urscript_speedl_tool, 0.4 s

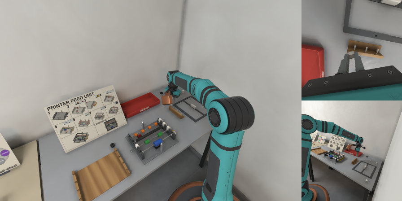R 155 710 895, 1 100 0, 85 0 -52, 17. Camera 793, -1 61 79, 100 1 0

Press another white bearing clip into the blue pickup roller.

speedl(in_tool([-0.229, 0.124, -0.036, 0.01, 0.00, 0.40]), a=5)
rq_move(255)
